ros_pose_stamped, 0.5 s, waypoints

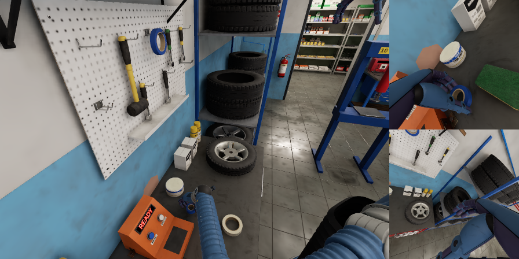R 437 53 992, 0 0 -100, 100 0 0, 116, tips 15 -27 139, 23 111 142, 6 111 142, -11 111 137. L 585 670 48, -5 -3 -100, -88 -47 6, 56, tips 20 -16 148, 24 -88 143, 7 -87 143, -11 -97 138. Camera -11 925 1023, 76 -35 -54, -43 -90 -1
right_pose: {position: {x: 0.4373, y: 0.0531, z: 0.9923}, orientation: {x: -0.707, y: -0.707, z: 0.002, w: 0.000}}
right_gripper: {position: 0.1162}
right_thumb: {thumb_x: 0.0150, thumb_y: -0.0270, thumb_z: 0.1387}
right_index: {index_x: 0.0230, index_y: 0.1107, index_z: 0.1422}
right_middle: {middle_x: 0.0061, middle_y: 0.1109, middle_z: 0.1421}
right_ring: {ring_x: -0.0106, ring_y: 0.1115, ring_z: 0.1375}
left_pose: {position: {x: 0.5855, y: 0.6700, z: 0.0480}, orientation: {x: 0.856, y: -0.515, z: -0.014, w: 0.028}}
left_gripper: {position: 0.0562}
left_thumb: {thumb_x: 0.0196, thumb_y: -0.0162, thumb_z: 0.1481}
left_index: {index_x: 0.0237, index_y: -0.0877, index_z: 0.1427}
left_middle: {middle_x: 0.0067, middle_y: -0.0873, middle_z: 0.1426}
left_ring: {ring_x: -0.0106, ring_y: -0.0967, ring_z: 0.1376}

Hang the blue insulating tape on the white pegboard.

right_pose: {position: {x: 0.4364, y: 0.0525, z: 0.9926}, orientation: {x: -0.707, y: -0.707, z: 0.001, w: 0.000}}
left_pose: {position: {x: 0.5849, y: 0.6941, z: 0.1674}, orientation: {x: 0.874, y: -0.485, z: 0.011, w: -0.013}}
left_gripper: {position: 0.0410}
left_thumb: {thumb_x: 0.0203, thumb_y: -0.0304, thumb_z: 0.1481}
left_index: {index_x: 0.0231, index_y: -0.0805, index_z: 0.1423}
left_middle: {middle_x: 0.0068, middle_y: -0.0794, middle_z: 0.1416}
left_ring: {ring_x: -0.0107, ring_y: -0.0973, ring_z: 0.1376}
